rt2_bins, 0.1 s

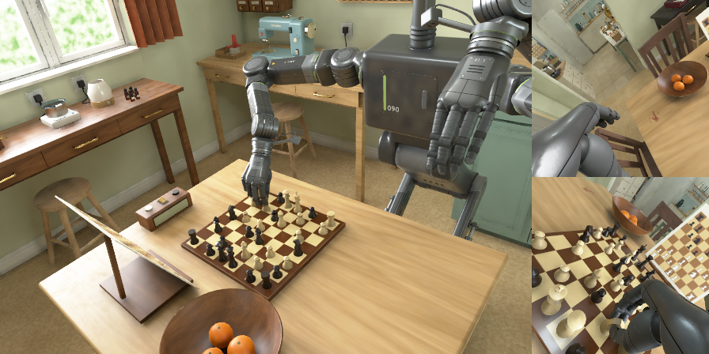R 419 -285 804, 0 0 -100, 94 34 0, 7, tips 15 34 125, 24 56 125, 7 57 125, -10 40 66, -22 39 59. L 520 260 1180, 0 0 -100, -100 0 0, 96, tips 15 12 123, 21 -106 124, 4 -106 125, -13 -107 122, -28 -104 102. Base. Camera 1093 433 1496, -59 -61 -53, -66 74 -12

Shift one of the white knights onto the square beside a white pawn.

0 128 128 131 128 128 128 255 129 130 128 128 128 128 128 128 128 128 128 128 128 128 128 128 128 128 128 128 128 0 128 128 128 128 128 128 128 128 128 128 128 128 128 128 128 128 128 128
